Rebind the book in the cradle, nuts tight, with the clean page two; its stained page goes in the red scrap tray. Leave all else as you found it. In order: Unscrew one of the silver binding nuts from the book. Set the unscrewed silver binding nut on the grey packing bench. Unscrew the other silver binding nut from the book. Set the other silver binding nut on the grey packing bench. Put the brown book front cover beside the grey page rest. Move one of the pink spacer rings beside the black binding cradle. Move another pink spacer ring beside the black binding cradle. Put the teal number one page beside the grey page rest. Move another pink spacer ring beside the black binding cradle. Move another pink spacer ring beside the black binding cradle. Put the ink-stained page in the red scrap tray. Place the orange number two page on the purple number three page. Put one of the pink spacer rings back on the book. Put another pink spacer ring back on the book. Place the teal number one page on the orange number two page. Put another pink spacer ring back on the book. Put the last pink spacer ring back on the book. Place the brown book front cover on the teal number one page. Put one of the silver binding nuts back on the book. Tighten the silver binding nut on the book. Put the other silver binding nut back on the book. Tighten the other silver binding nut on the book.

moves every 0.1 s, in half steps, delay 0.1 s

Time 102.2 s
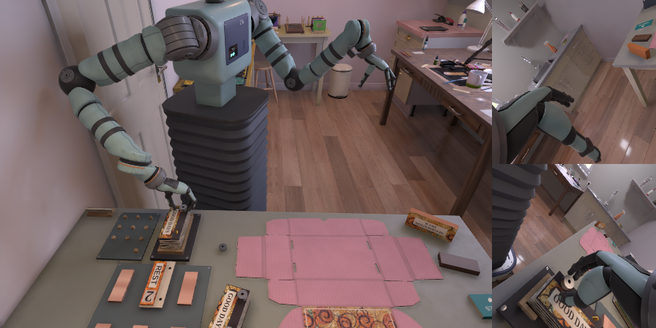C534 R447653419500600500599500490029t513519604i520560605m505560605e379569460 L613600517500600500408500538081t513510603i518411604m503410605e545605555

R504500504500526500500t500504500i500495500m500495500
R502504504t500504500i500495500m500495500
R502502502500500500500i500495500m500495500
R502498502500498500500t500504500i500499500m500495500
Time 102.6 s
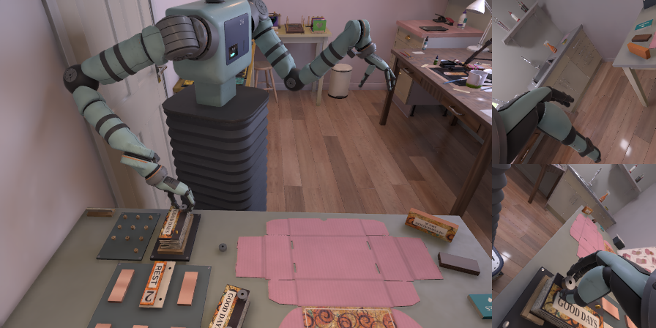C534 R448654420500600500597500478020t513523604i520556605m505555605e379571463 L613600517500600500408500539081t513510603i518411604m503410605e545605555

R500496502498480500500t500503500i500501500m500495500
R500498502498458500500t500501500m500499500e505490456
R500498502500432500500t500504499i499496499m500497498e511496442
R500498502500410500500t500508498i499494499m500496498
